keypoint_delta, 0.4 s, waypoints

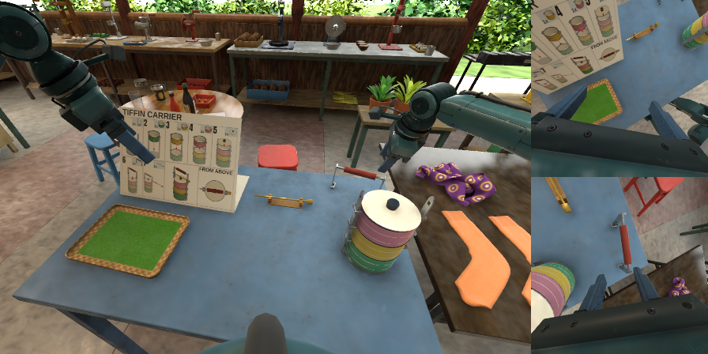R 333 375 519, -2 94 33, 34 -31 89, 48. L -255 238 387, 31 92 23, 64 -1 -77, 109. Base. Head 0 40. Camera 1390, 0 64 77, 100 0 0

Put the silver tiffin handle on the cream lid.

R456562533547499518553482508 L500500500 B500500500 E500500
